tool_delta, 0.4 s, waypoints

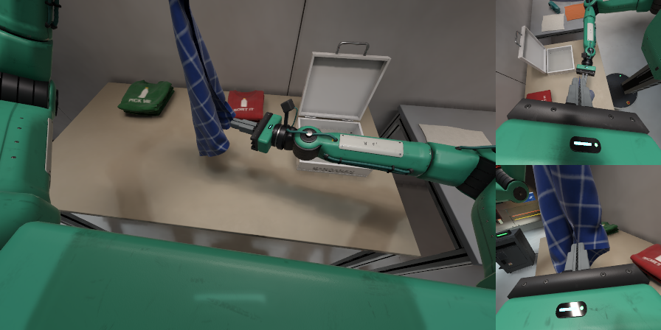R -35 394 420, -90 7 43, 43 0 90, 2. L -118 84 446, 73 67 -14, -36 20 -91, 2. Base. Head 8 55. Camera 1471, 0 82 57, 100 0 0

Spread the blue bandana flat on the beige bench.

R508511441522487494498 L450531487501501491503
